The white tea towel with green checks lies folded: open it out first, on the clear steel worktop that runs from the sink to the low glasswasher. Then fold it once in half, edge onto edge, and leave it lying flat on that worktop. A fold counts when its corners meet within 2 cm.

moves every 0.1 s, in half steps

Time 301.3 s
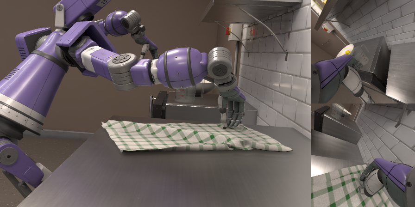C508 R560552527502600503563496577012t515531624i521564625m504551626r488548622e478516526 L492516673500600500425500434096t515512623i521394624m504394625r487393622e424478713

Rm500495500
Rt501510498i500494499m500498499r500504500
Rt502523492i500487496m500495496
Rt504533486i500481493m501492495r500503500
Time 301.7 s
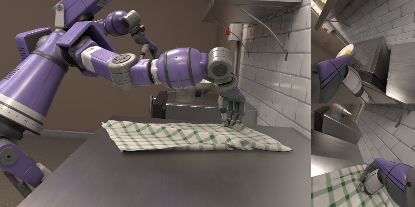C508 R560552527502600503563496577000t516541622i521556623m504549625r488551622e478516526 L492516673500600500425500434096t515512623i521394624m504394625r487393622e424478713

Rt503528487i499485494m501491495
Rr500499500
Ri499486494m501489494r500498500
Rt503525487i500485494m501488494
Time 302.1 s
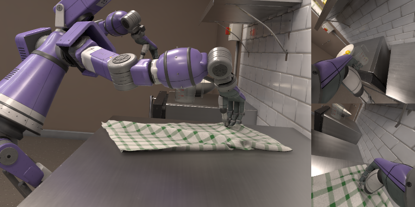C508 R560552527502600503563496577000t517542622i521557624m506550626r488550622e478516526 L492516673500600500425500434096t515512623i521394624m504394625r487393622e424478713

Rr500498500
Ri499485494
hold
Rt500526486
R500498500
R500488500
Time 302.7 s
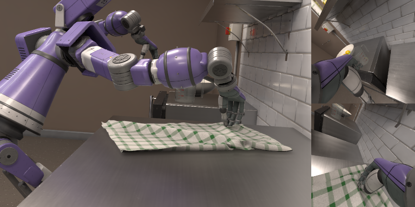C508 R560552527502600503563496577000t519542622i522556624m508551626r488548622e478516526 L492516673500600500425500434096t515512623i521394624m504394625r487393622e424478713

R501476503
R504466505
R506464506
R504478505
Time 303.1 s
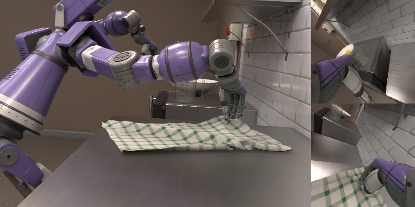C508 R560546528502600503563496577000t519542622i522556624m508551626r488548622e479514527 L492516673500600500425500434096t515512623i521394624m504394625r487393622e424478713

hold
hold
R500500500
hold
R502492501
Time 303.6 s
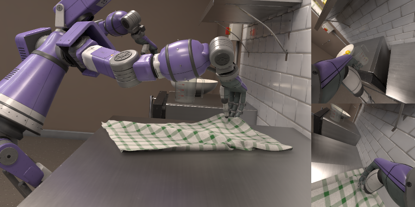C508 R561545528502600503563496577000t519542622i522556624m508551626r488548622e480514527 L492516673500600500425500434096t515512623i521394624m504394625r487393622e424478713

R506472506
R509456512
R511452516
R511458516
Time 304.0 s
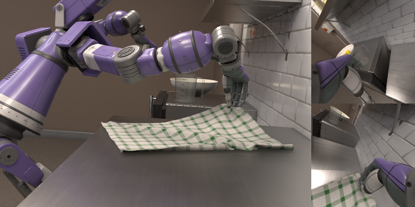C508 R562537530502600503563496577000t519542622i522556624m508551626r488548622e482510529 L492516673500600500425500434096t515512623i521394624m504394625r487393622e424478713

R516468519
R518486525
R518514525
R514534523
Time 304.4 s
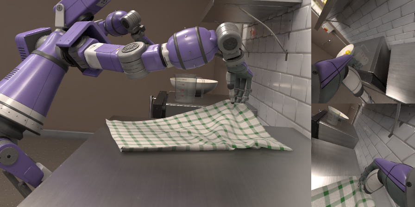C508 R566535535502600503563497577000t519542622i522556624m508551626r488548622e485507531 L492516673500600500425500434096t515512623i521394624m504394625r487393622e424478713

R512542519
R510536515
R505520508
hold
